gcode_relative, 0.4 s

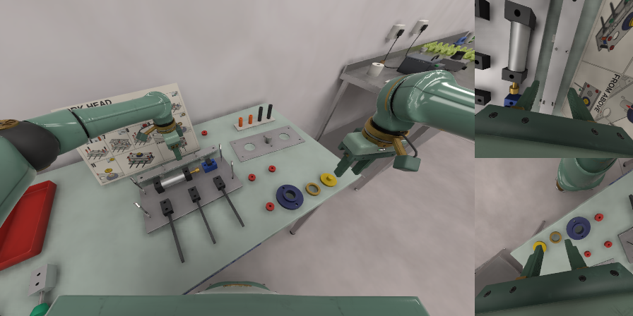R 389 -299 210, 0 0 -100, -15 99 0, 43. L 575 250 85, -1 2 -100, 85 53 0, 56. Base. Head 0 49. Camera 133 0 554, 66 0 -75, 0 -100 0

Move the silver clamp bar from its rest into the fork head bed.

T2 G91 G1 X0.1 Y-0.1 Z-41.9 A-0.3 B0.0 C0.0 S56.4
